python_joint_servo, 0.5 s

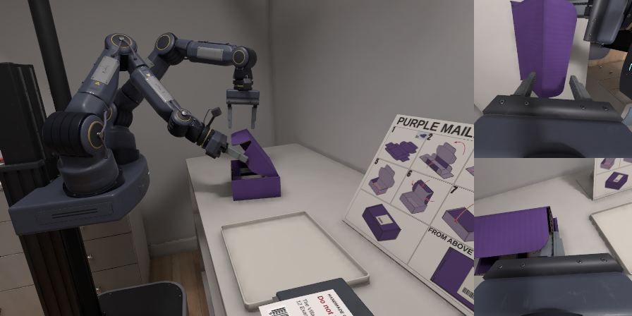R joints -72 70 -65 129 -3 -27 56, 504 -126 139, 81 -13 -57, -18 -98 -3, 2. L joints -20 52 14 62 -25 84 -60, 528 1 223, -11 2 -99, -98 14 12, 69. Torso joints 510. Base. Camera 355 -976 387, 14 95 -28, 98 -17 -8
right.servo_j([-1.257, 1.224, -1.130, 2.251, -0.058, -0.469, 0.971])
right.gripper.move(0.002)
left.servo_j([-0.352, 0.913, 0.237, 1.082, -0.444, 1.475, -1.052])
left.gripper.move(0.069)
torso.move(0.510)
base.move(0.000, 0.000, 0.000)

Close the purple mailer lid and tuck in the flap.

right.servo_j([-1.252, 1.217, -1.126, 2.247, -0.065, -0.459, 0.970])
right.gripper.move(0.016)
left.servo_j([-0.340, 0.933, 0.226, 1.167, -0.464, 1.351, -1.023])
